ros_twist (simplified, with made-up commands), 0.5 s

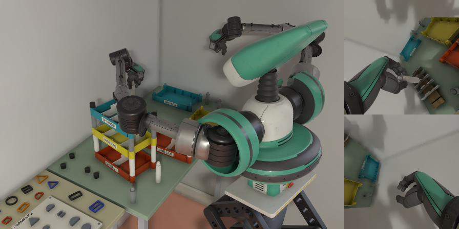R 459 -270 388, 9 -50 -86, 98 -11 17, 16, tips 15 31 124, 23 62 126, 6 63 125, -10 40 66, -21 39 59. L 672 43 244, 32 -2 -95, -12 99 -6, 13, tips 15 -31 124, 24 -58 125, 6 -59 125, -10 -42 56, -22 -41 51. Base. Camera -424 910 978, 59 -60 -53, -70 -72 3

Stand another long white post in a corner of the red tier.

right_twist: {linear: {x: 0.000, y: 0.000, z: 0.000}, angular: {x: 0.00, y: 0.00, z: 0.00}}
right_gripper: {position: 0.016}
right_thumb: {thumb_x: 0.000, thumb_y: 0.000, thumb_z: 0.000}
right_index: {index_x: 0.000, index_y: 0.000, index_z: 0.000}
right_middle: {middle_x: 0.000, middle_y: 0.000, middle_z: 0.000}
right_ring: {ring_x: 0.000, ring_y: 0.000, ring_z: 0.000}
right_little: {little_x: 0.000, little_y: 0.000, little_z: 0.000}
left_twist: {linear: {x: -0.161, y: -0.162, z: -0.036}, angular: {x: 0.00, y: 0.01, z: -0.11}}
left_gripper: {position: 0.000}
left_thumb: {thumb_x: 0.000, thumb_y: 0.000, thumb_z: 0.000}
left_index: {index_x: 0.000, index_y: 0.000, index_z: 0.000}
left_middle: {middle_x: 0.000, middle_y: 0.000, middle_z: 0.000}
left_ring: {ring_x: 0.000, ring_y: 0.000, ring_z: 0.000}
left_little: {little_x: 0.000, little_y: 0.000, little_z: 0.000}
cmd_vel: {linear: {x: 0.000, y: 0.000}, angular: {z: 0.000}}
